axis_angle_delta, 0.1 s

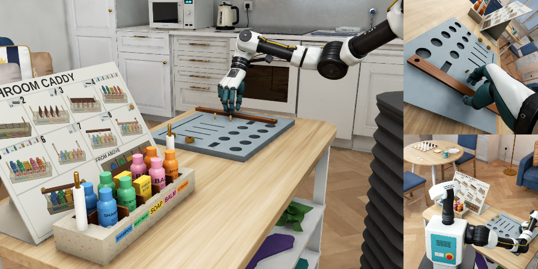R 505 -510 48, 0 1 -100, 56 83 0, 35, tips 15 22 125, 24 71 125, 6 72 125, -10 41 66, -22 39 59. Base. Camera 620 903 429, 0 -95 -32, -100 0 -1

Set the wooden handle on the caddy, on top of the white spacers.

position: 0.1 -0.1 -1.2; rotation: -0.69 -0.70 0.21 0.5; thumb: 0.0 0.0 0.0; ring: 0.0 0.0 -0.1; little: 0.0 0.0 0.0
base: 0.0 0.0 0.0
